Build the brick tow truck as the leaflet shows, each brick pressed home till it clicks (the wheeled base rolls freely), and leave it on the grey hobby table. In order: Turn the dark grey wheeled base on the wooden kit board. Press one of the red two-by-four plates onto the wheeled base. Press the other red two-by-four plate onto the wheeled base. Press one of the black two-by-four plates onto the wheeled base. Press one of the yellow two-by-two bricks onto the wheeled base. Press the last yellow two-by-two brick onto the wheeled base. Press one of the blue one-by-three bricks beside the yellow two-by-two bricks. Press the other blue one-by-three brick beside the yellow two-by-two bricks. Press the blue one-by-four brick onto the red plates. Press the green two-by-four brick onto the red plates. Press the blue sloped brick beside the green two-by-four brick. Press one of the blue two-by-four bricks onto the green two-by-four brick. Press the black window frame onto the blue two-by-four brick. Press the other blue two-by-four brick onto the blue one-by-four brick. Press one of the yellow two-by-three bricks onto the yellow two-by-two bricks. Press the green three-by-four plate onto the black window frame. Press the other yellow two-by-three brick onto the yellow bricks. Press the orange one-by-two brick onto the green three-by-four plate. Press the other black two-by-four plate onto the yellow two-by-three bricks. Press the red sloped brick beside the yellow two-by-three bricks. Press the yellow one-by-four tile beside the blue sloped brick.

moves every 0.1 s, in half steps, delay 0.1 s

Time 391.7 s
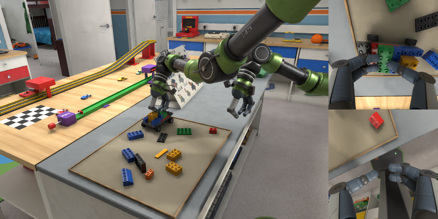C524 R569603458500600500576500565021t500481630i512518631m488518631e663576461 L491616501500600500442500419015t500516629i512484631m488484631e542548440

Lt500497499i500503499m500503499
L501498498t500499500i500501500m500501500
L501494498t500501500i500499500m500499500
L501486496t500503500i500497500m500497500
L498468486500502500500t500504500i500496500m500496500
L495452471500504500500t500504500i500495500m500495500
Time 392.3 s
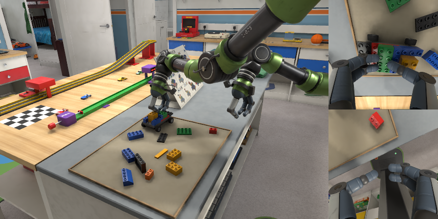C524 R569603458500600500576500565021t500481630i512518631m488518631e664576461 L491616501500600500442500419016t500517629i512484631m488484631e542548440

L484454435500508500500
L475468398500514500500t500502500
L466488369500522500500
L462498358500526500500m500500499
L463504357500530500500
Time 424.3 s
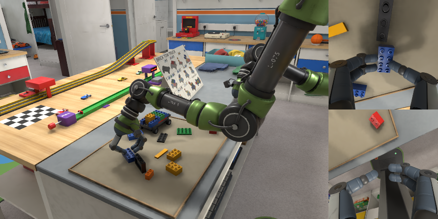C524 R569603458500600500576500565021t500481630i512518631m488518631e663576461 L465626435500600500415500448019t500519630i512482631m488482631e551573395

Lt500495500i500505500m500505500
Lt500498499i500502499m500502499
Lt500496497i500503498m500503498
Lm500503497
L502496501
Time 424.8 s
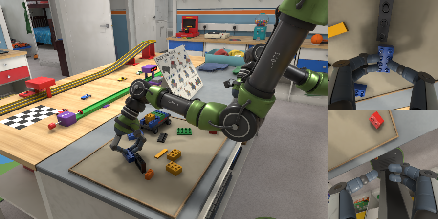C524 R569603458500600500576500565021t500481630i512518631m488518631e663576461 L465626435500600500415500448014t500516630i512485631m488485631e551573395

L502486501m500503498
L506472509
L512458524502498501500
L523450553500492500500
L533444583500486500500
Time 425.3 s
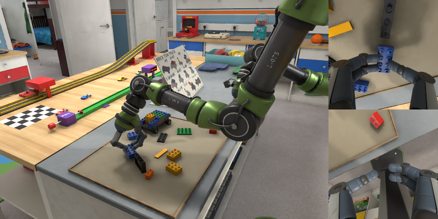C524 R569603458500600500576500565021t500481630i512518631m488518631e663576461 L466622437500600500415500448014t500516630i512485631m488485631e551573396

L540444606500482500500
L546446615501478498500
L546446618501476498500
L547446616503474500500
L547448616503474502500
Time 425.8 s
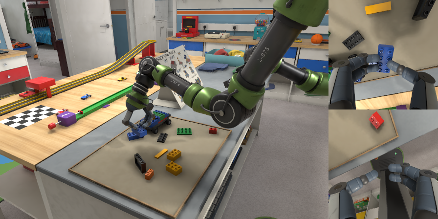C524 R569603458500600500576500565021t500481630i512518631m488518631e663576461 L474611458500600500423500436014t500516630i512485631m488485631e547569406

L547448616505474504500
L547450616510476507500
L547452616516476509500
L548468615514480508500
L545488610510484503500
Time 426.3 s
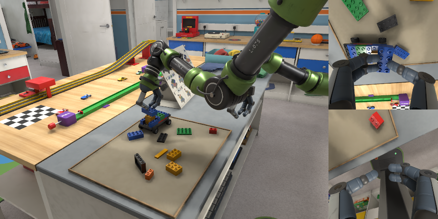C524 R569603458500600500576500565021t500481630i512518631m488518631e664576461 L483601482495600506435501424014t500516630i512485631m488485631e545562421

L531516581499490494500
L518536546488494489500
L505538516487498488500
L502528504489500492500
hold
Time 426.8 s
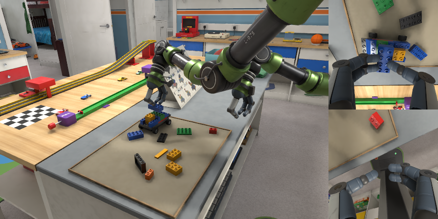C524 R569603458500600500576500565021t500481630i512518631m488518631e664576461 L488605495498600502440501420014t500516630i512485631m488485631e543554433

hold
L502500497
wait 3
L500498497
hold
L500498497
hold
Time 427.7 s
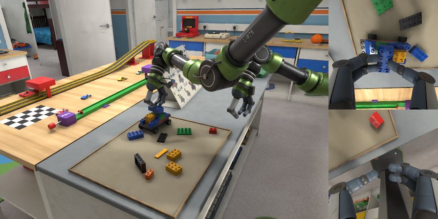C524 R569603458500600500576500565021t500481629i512518631m488518631e664576461 L488606495500600500440500420014t500516630i512485631m488485631e542553434

hold
L495510494497496498500
L492522491495494496500
L490524490
L495516494
L498508496
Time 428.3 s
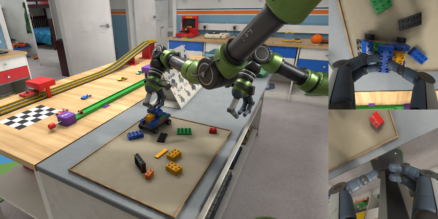C524 R569603458500600500576500565021t500481629i512518631m488518631e664576461 L486610494501600498442499419014t500516630i512485631m488485631e541551435

L501504496
L500504497
L501504498
L501504498t500497498i500503498m500502499
hold
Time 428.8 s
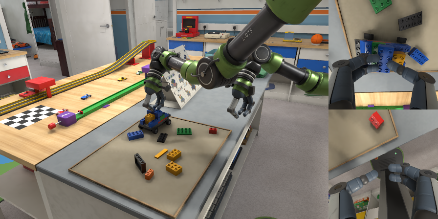C524 R569603458500600500576500565021t500481630i512518631m488518631e664576461 L486611494501600498442499419014t500516630i512485631m488485631e541551435

hold
L501508498t500496498
L502512497m500503499
L504520495
L504526495t500496499
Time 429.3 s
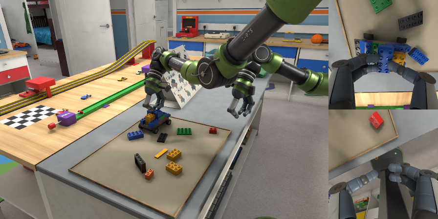C524 R569603458500600500576500565021t500481630i512518631m488518631e664576461 L486611494501600498442499418015t500516629i512485630m488484631e541551435

L503534492
L503538492498500499500
hold
hold
L504522495
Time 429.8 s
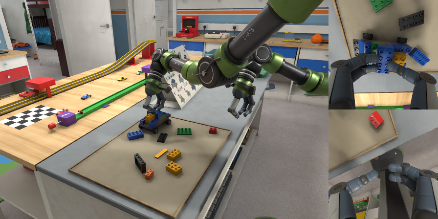C524 R570603457500600500576500565021t500481630i512518631m488518631e663576461 L486612494500600499442499418015t500516627i512484630m488484630e541551436

L504514495
L502504497
L501498496
L501498496
hold
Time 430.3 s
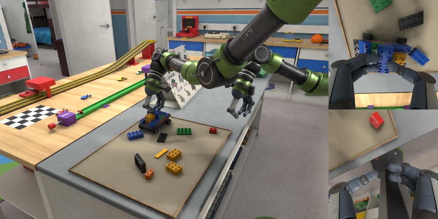C524 R569603458500600500576500565021t500481630i512518631m488518631e663576461 L486612494501600498442499418015t500516629i512484630m488484631e541551436

hold
hold
L501498498t500497499i500502499m500503499
Lt500499500i500501500m500501500
L501494498t500501500i500499500m500499500
L502486497t500503500i500497500m500497500
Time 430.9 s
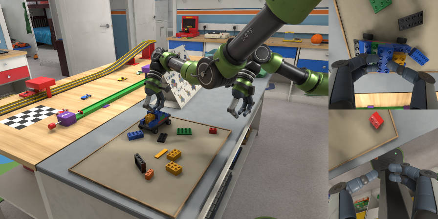C524 R569603458500600500576500565021t500481630i512518631m488518631e664576461 L486612494501600498442499418015t500516629i512484631m488484631e541551435

L501468488506502505500t500504500i500496500m500496500
L499454472511502508500t500505500i500496500m500495500
L494458435511508508500i500497500
L489474399505512504500m500499499
L485494371497520500500
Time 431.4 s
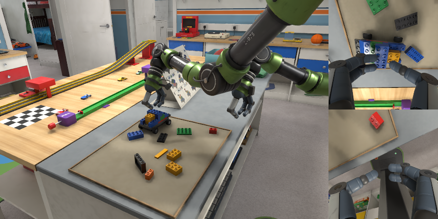C524 R569603458500600500576500565021t500481630i512518631m488518631e664576461 L486606490498600502441501419024t500521629i512480631m488479631e543556430

L483506361492524497500
L484514359492526494500
L483516361494528495500
L484516359497530498500
L484516359498530499500
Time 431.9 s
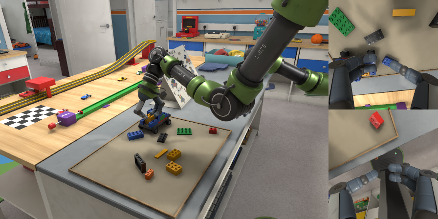C524 R569603458500600500576500565021t500481630i512518631m488518631e663576461 L482607464500600500429500430025t500522629i512479631m488479630e549568411

L484516359500530500500
L484518359500528500500
L484520359500526503500
L484522365500522503500
L489524389500516503500
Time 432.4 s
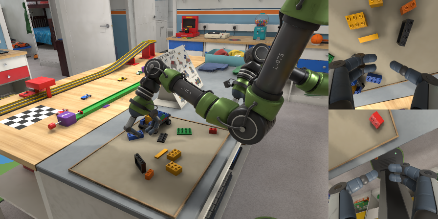C524 R569603458500600500576500565021t500481630i512518631m488518631e663576461 L478610435501600500416501446025t500522629i512479631m488479630e558575393

L492524418500510500500
L496522452
L500520477
L500512493499502502500
hold
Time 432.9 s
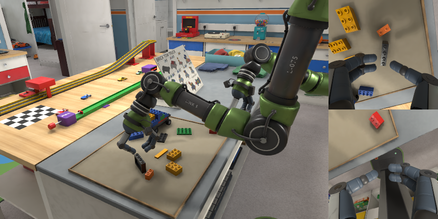C524 R569603458500600500576500565021t500481630i512518631m488518631e663576461 L476615419501600500412501452025t500522629i512479631m488479630e565576385

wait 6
L503498500
hold
hold
L502510501500498500500t500495500i500505500m500505500
L502522501500496500500
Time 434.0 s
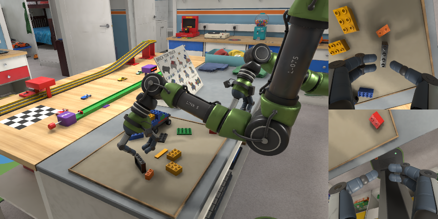C524 R569603458500600500576500565021t500481629i512518631m488518631e663576461 L477616419500600500412500453025t500522629i512479631m488479630e565576385

L500528503t500495500i500505500m500505500
L502526501t500496498i500504498m500503499
L502518501t500499500i500501500m500501500
L501512498
Li500500501
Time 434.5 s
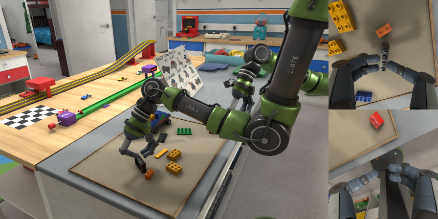C524 R569603458500600500576500565021t500481630i512518631m488518631e663576461 L476620419500600500413500451013t500515628i512485630m488485630e566576385

hold
hold
hold
Lt500495500i500505499m500505500
Li500505499
Lt500495500i500505500m500505500
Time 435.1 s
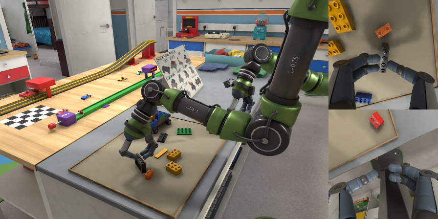C524 R569603458500600500576500565021t500481630i512518631m488518631e663576461 L476621419500600500413500451010t500514629i512487630m488487630e566576385

Lt500495500i500504500m500505500
Lt500495500i500504500m500505500
Lt500499500i500501500m500501500
Lt500498498i500502499m500501499
Lt500496497i500502498m500502498
L503498500t500496497
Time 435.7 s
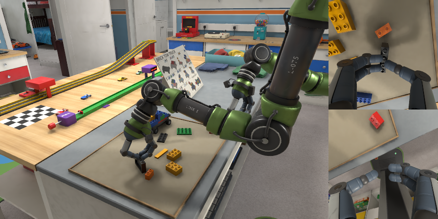C524 R569603458500600500576500565021t500481630i512518631m488518631e663576461 L476621419500600500413500451003t500511630i512491631m488491631e566576385

L503492500t500495497i500503498m500503498
L504480508500494503500i500503499
L505466519502486507500
L510456543509462512500
L517452571518430519500
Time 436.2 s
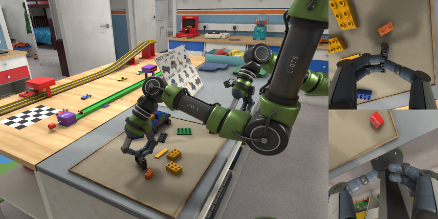C524 R569603458500600500576500565021t500481630i512518631m488518631e663576461 L477618421498600500415499448003t500511630i512490631m488490631e565576385

L521454591531406526500
L521460594541394529500
L522468587553392530500
L519472577563394526500
L518476572573400520500
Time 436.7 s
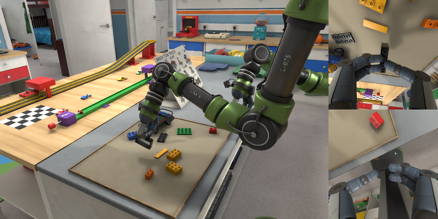C524 R569603458500600500576500565021t500481630i512518631m488518631e663576461 L480610439475595517464507407003t500511630i512490631m488490631e563576389

L518478566580404513500
L516478565586408503500
L516478565586410490500
L515476566585410474500
L512476570581412459500
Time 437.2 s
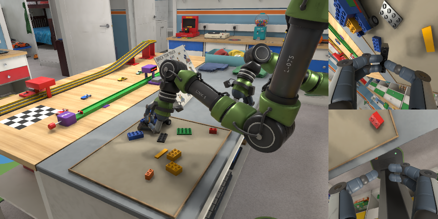C524 R569603458500600500576500565021t500481629i512518631m488518631e663576461 L483605453450577541524557421003t500511630i512490631m488490631e566576387

L513474572574414446500
L512472574568416436500
L512472574556414430500
L512472574544412423500
L510470576526412417500
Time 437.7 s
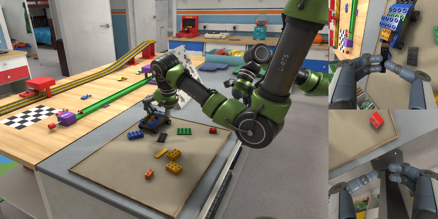C524 R569603458500600500576500565021t500481630i512518631m488518631e663576461 L485601468452575546579560485003t500511630i512490631m488490631e561575391

L512470577511410413500
L511470581497408415500
L513472585486404419500
L514478594477402427500
L517488606470398437500
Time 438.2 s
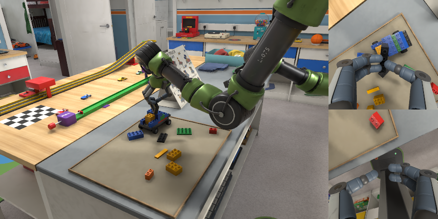C524 R569603458500600500576500565021t500481630i512518631m488518631e663576461 L488596484478594525588509546003t500511630i512490631m488490631e546569405

L517508596471414453500
L514530568476444469500
L507542533485474483500
L503536510490492493500
L502522501
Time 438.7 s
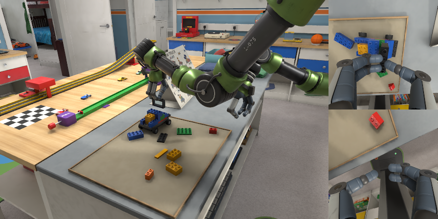C524 R569603458500600500576500565021t500481630i512518631m488518631e664576461 L491600499499600501560500580003t500511630i512490631m488490631e538559421

L501510498
L501504498500500500500
hold
hold
hold
L498510493502500501500
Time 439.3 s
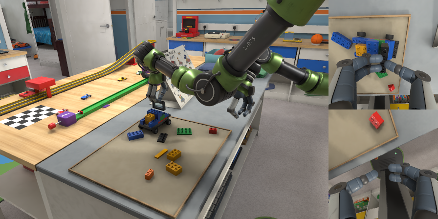C524 R569603458500600500576500565021t500481629i512518631m488518631e664576461 L491602499500600500560500580003t500511630i512490631m488490631e537559421

L494518491503498502500
L494522488
L496516492
L498508496502500501500
L500504497
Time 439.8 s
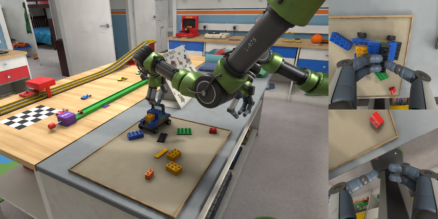C524 R569603458500600500576500565021t500481630i512518631m488518631e664576461 L490605498499600501559500581003t500511630i512490631m488490631e538560420

L501504498
L501504498
hold
hold
L501500498
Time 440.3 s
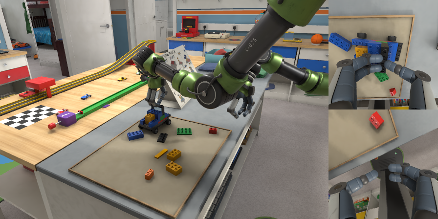C524 R569603458500600500576500565021t500481630i512518631m488518631e664576461 L489606498499600502559499581003t500511630i512490631m488490631e538560419

hold
hold
L500504497512500491500
L501508496522500484500
L500514493529500479500
L502516494527500481500
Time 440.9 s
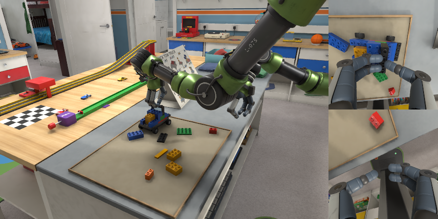C524 R569603458500600500576500565021t500481630i512518631m488518631e664576461 L489606498503600508559491580003t500511630i512491631m488490630e537560418

L502520494518500486500m500502500
L504522495
L502520497
L504518498498500499500
L504510498491500506500t500493496i500500501m500499503
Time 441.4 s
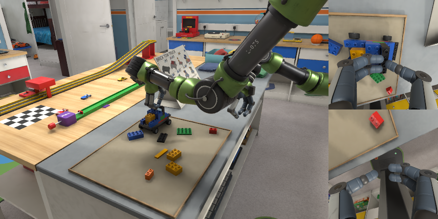C524 R569603458500600500576500565021t500481630i512518631m488518631e663576461 L489608498511598519558479579003t500512630i512492629m488492628e536561415

L503504500480500513500t500494497i500501501m500501501
L504498501473500519500
L503494502471500521500
L503494502478500516500
Lt500495498i500503499m500503499
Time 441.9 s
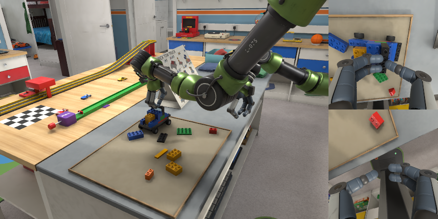C524 R569603458500600500576500565021t500481630i512518631m488518631e663576461 L489607498501600505559495580003t500511630i512491630m488491630e537561418

L503496500
hold
hold
hold
Lt500497498i500503498
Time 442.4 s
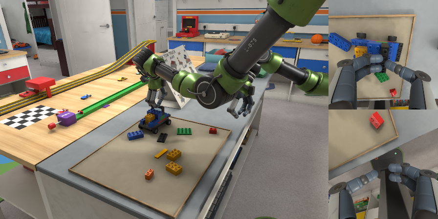C524 R569603458500600500576500565021t500481630i512518631m488518631e664576461 L489607498499600501559500580003t500511630i512491631m488491630e538560419

L501496498t500499499i500501499m500501499
L501492498t500501500i500499500m500499500
L500486497t500502500i500497500m500497500
L494470488500494500500t500504500i500496500m500496500
L484462475500486500500t500508499i500491500m500492500
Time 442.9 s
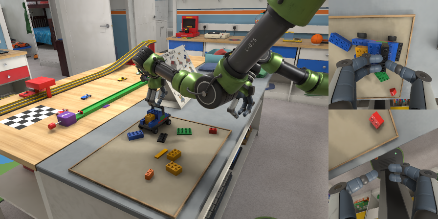C524 R569603458500600500576500565021t500481630i512518631m488518631e664576461 L489606498499600501559500580006t500513630i512489631m488489630e538560419

L460476447500458500500m500493500
L439504421500428497500
L425530403500400497500i500498500
L422544401500386497500
L424556402500384500500
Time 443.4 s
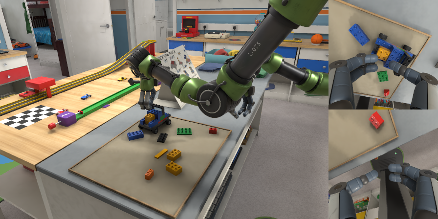C524 R569603458500600500576500565021t500481630i512518631m488518631e664576461 L479605485500600501522499598021t500520629i512482631m488482630e539564412

L427564407500392500500
L444566428500420500500
L464560452500452500500
L483546477499478502500
L494532491
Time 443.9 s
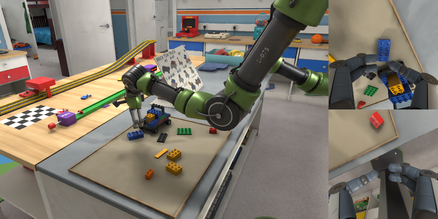C524 R569603458500600500576500565021t500481630i512518631m488518631e664576461 L467617470501600501463500593021t500520629i512482631m488482630e543568403

hold
hold
hold
hold
L500512500
L499522502
